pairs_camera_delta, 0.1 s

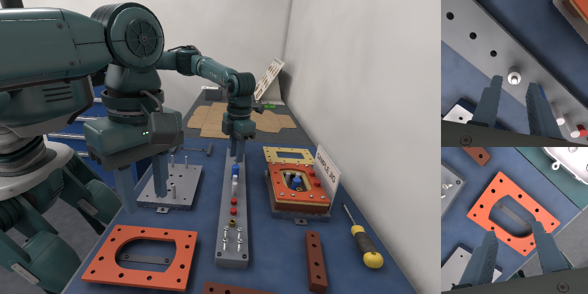R -109 71 337, -4 90 43, -66 30 -69, 40. L 47 26 694, -3 90 43, 43 40 -81, 29. Base. Camera 1202, 4 -90 -43

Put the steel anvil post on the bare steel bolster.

R: position x=+0 y=+0 z=+0 | L: position x=-1 y=+8 z=+4 rotation rx=+0.4 ry=-0.2 rz=+0.4 | base forward=+0 left=+0 turn_left=+0.0
